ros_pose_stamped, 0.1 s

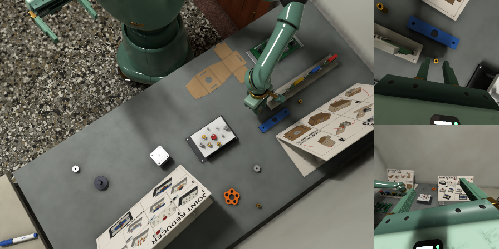R 440 -32 520, 60 78 -14, 79 -57 22, 110. L 422 551 47, 18 27 -94, 83 -55 0, 32. Base. Camera 806 327 1241, -22 -4 -98, -18 98 0
right_pose: {position: {x: 0.4397, y: -0.0318, z: 0.5196}, orientation: {x: -0.637, y: -0.408, z: -0.615, w: 0.222}}
right_gripper: {position: 0.1100}
left_pose: {position: {x: 0.4221, y: 0.5506, z: 0.0470}, orientation: {x: -0.868, y: -0.467, z: -0.148, w: 0.077}}
left_gripper: {position: 0.0320}
base: {forward: 0.0000, left: 0.0000, turn_left: 0.000}

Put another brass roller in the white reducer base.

right_pose: {position: {x: 0.4397, y: -0.0320, z: 0.5196}, orientation: {x: -0.637, y: -0.408, z: -0.615, w: 0.222}}
left_pose: {position: {x: 0.4225, y: 0.5507, z: 0.0415}, orientation: {x: -0.868, y: -0.467, z: -0.148, w: 0.077}}
base: {forward: -0.0002, left: 0.0001, turn_left: 0.000}
